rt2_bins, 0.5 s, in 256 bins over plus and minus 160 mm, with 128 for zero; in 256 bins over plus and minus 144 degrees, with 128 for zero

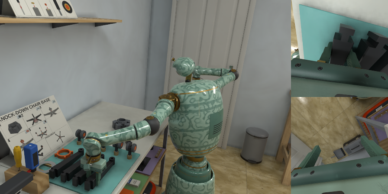R 327 -428 161, 0 -1 -100, 0 100 -1, 110. L 85 797 28, -2 0 -100, 92 39 -2, 36. Base. Camera -707 1353 791, 63 -70 -32, -73 -68 7

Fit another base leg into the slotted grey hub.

0 128 128 128 128 128 128 0 129 127 148 128 128 128 194 128 128 128
